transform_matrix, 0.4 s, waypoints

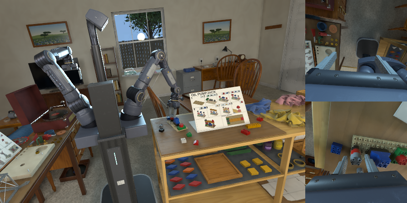R 136 -491 71, -10 24 -96, -92 -39 0, 48. L 352 271 463, 0 0 -100, 0 -100 0, 110. Base. Camera -1106 -119 661, 93 -16 -33, -21 -97 -11
right matrix: 0.373 -0.922 -0.103 0.136 -0.890 -0.387 0.242 -0.491 -0.263 0.001 -0.965 0.071; gripper: 0.048
left matrix: 1.000 0.000 -0.002 0.352 0.000 -1.000 0.000 0.271 -0.002 0.000 -1.000 0.463; gripper: 0.110
base: 0.000 0.000 0.000

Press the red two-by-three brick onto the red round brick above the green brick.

right matrix: 0.437 -0.893 -0.109 0.138 -0.868 -0.450 0.211 -0.488 -0.237 0.002 -0.971 0.095
left matrix: 1.000 0.000 -0.001 0.352 0.000 -1.000 -0.001 0.271 -0.001 0.001 -1.000 0.463
